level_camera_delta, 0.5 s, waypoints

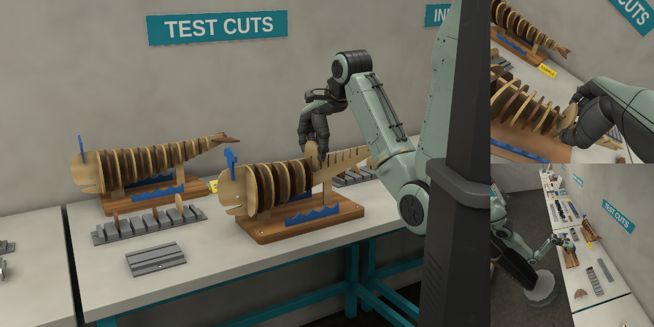R 166 321 1069, -2 100 6, -32 -6 95, 50, tips 21 21 148, 28 98 150, 5 82 148, -16 86 146. Base. Camera 1307, -2 31 95, 100 5 0

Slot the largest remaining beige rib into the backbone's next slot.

R500513500500500500485t503523495i499478497r500500500 B500500500
